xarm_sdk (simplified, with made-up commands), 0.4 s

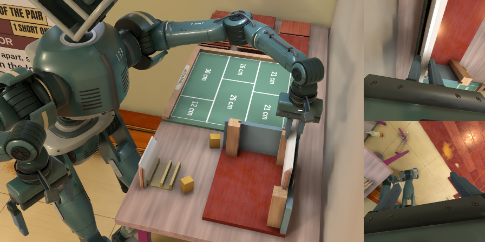R 342 -370 239, 0 0 -100, 0 -100 0, 110. L 596 244 195, -1 -1 -100, -90 -43 2, 17. Base. Camera 958 -643 1012, -50 58 -65, 76 65 0
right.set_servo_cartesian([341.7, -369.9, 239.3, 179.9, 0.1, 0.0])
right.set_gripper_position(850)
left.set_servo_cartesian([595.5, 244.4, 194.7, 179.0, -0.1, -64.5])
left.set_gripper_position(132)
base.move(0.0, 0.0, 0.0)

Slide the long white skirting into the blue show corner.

left.set_servo_cartesian([603.6, 248.2, 177.9, 179.7, 0.0, -64.5])
left.set_gripper_position(0)
